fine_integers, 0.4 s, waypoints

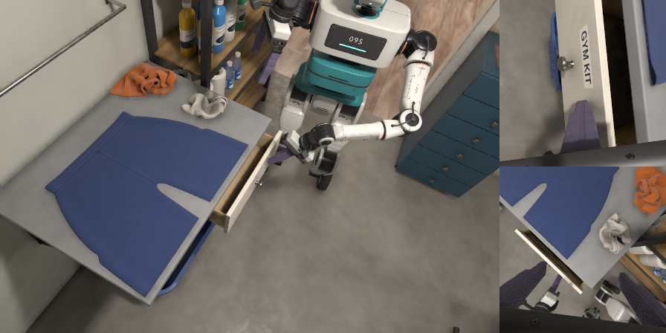R 452 -284 510, 9 -19 -98, -91 -42 0, 128. L 498 -157 106, 11 -58 -81, -10 -81 57, 0. Base. Camera 1285 -148 1201, -55 -6 -83, -29 95 12
45167,-28415,50989,25439,-16247,2713,12800,49760,-15746,10621,25175,-790,1753,0,0,0,0

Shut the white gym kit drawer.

45131,-28414,51001,25444,-16249,2713,12800,49494,-16684,10698,25103,-797,1710,0,1,0,0
